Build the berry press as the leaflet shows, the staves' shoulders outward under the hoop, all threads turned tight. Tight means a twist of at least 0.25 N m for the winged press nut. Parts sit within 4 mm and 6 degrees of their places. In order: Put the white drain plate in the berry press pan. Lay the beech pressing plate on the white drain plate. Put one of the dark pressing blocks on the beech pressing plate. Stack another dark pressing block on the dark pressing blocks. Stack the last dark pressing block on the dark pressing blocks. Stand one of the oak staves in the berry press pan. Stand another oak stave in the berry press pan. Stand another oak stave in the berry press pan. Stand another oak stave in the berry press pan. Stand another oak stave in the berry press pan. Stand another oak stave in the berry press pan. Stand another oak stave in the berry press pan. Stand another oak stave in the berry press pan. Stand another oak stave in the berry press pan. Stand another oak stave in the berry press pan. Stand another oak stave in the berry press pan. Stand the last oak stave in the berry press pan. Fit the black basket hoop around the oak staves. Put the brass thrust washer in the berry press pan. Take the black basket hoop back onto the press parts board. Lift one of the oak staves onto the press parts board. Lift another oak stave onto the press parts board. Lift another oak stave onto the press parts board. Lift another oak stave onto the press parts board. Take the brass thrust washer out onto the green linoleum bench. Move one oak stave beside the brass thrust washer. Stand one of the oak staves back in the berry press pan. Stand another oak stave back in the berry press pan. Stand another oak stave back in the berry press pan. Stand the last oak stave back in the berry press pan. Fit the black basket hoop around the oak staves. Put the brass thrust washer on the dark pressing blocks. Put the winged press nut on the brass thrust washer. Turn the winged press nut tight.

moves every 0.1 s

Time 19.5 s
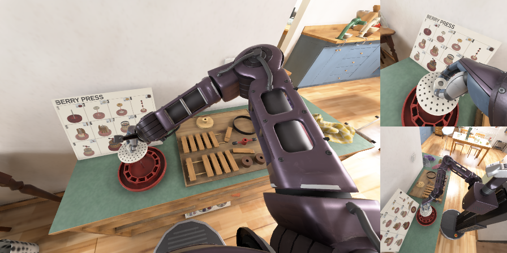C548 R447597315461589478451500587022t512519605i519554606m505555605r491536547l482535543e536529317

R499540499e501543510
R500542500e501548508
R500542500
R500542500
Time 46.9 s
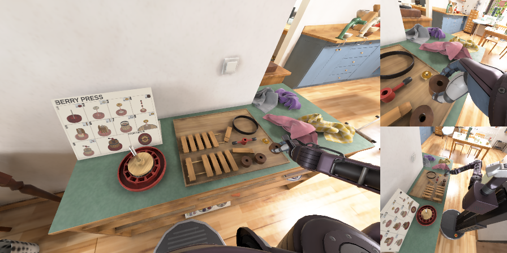C548 R599621333474587543585500552041t512511605i520564605m506565605r492535547l481535543e617550249

R442486521500487500500
R435485523500485500500
R431484524500484500500
R430484525500484500500
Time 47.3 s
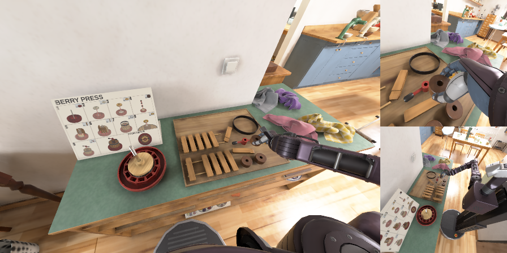C548 R576615340467587537574500567041t512511605i520564605m506565605r492535547l481535543e615553262

R430483525500484500500
R431483524500484501500e480505549
R431483524500484501500e476500550
R432483524500485500500e473499549
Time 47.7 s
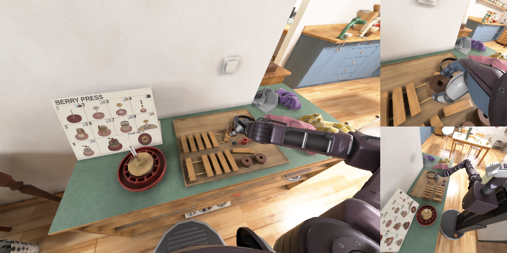C548 R549609350459587529558500581041t512511605i520564605m506565605r492535547l481535543e607556281

R432484520500485500500e468500547
R431483513501484500500e466498543
R432483502501484500500
R434483490500484500500
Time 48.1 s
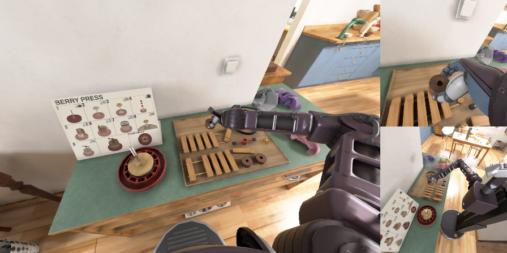C548 R522603354455587520540500592041t512511605i520564605m506565605r492535547l481535543e595555298

R435483478500484501500
R435483470500485501500t502519497m499490498r500501499e466493527
R436483466500485500500
R436483466500484500500e458489526
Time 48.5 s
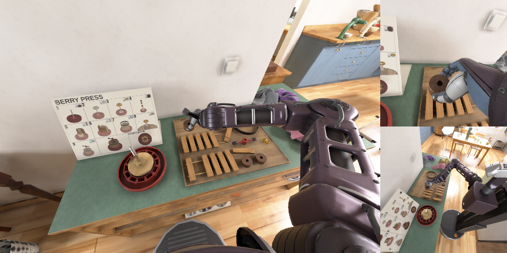C548 R500597346451586512523500597041t513511605i520564605m505565605r492535547l481535543e581553309

R435483466500484500500e453477524
R435483465500484501500e447468522
R436483465500485500500e446473518
R436483465500485500500e443473513
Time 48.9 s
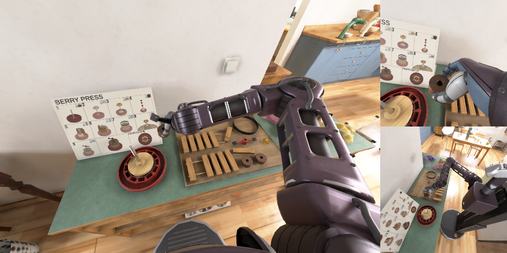C548 R473590331450587500500500600041t513510605i520564605m505565605r492536547l481535543e561544317

R439487466500485500500e445477508
R444488470500486500500e449479503
R456493476500489501500
R468498483500492501500
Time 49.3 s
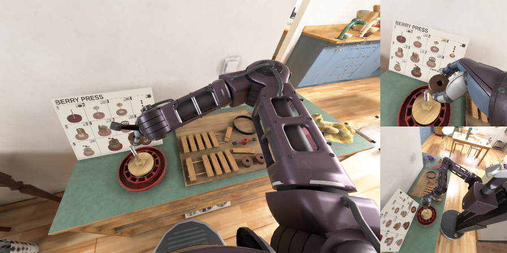C548 R454586320451587492483500599041t513510605i520564605m505565605r492536547l481535543e542536319

R482502490
R492504495500498500500
hold
hold
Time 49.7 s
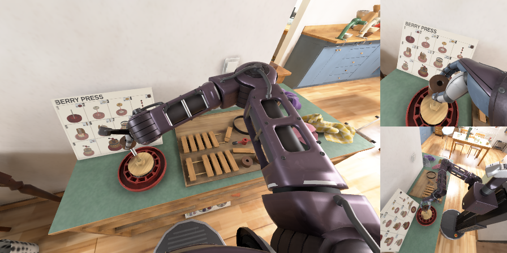C548 R447587316451587489478500598041t513510605i520564605m505565605r492536547l481535543e537537319

hold
R499500499
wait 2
R500501498
R501503497
R501504497501499500500
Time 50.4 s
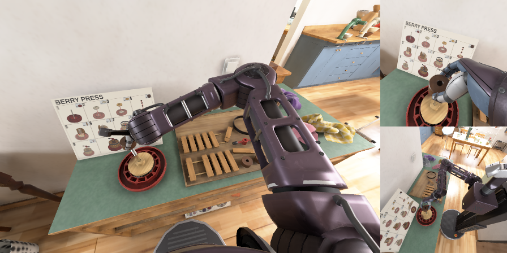C548 R447587316451587489478500598041t513510605i520564605m505565605r492536547l481535543e537538319

R500504498t500519497
R500504498
R499505498
R499505499
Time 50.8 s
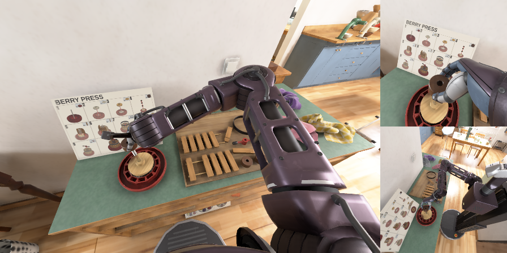C548 R448589315451587489477499597041t512510605i520564605m505565605r492536547l481535543e537539319

R499505499
R500505499
R499504499
R499502499
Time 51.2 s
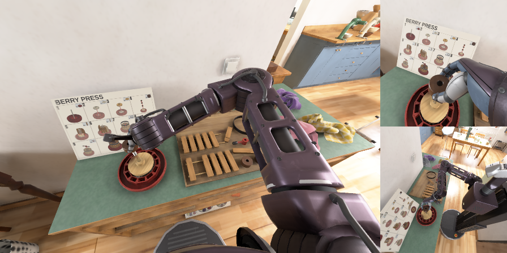C548 R448591315451587489477499597041t512510605i520563605m505565605r492536547l481535543e537541320

hold
hold
hold
hold
R500500498
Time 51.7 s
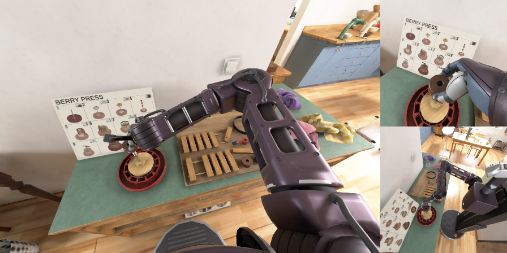C548 R448592315451587489477499597041t512510605i520563605m505565605r492536547l481535543e537541320

hold
hold
hold
R500505499
R500513499e499507501
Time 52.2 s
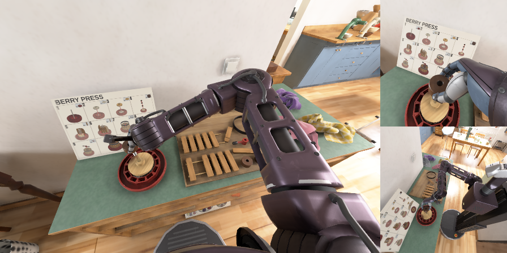C548 R448592315451587489477499597041t512510605i520563605m505565605r492536547l481535543e537542320

R499525499e498515502
R499533499e495523501
R499539499e495528501
R500539499
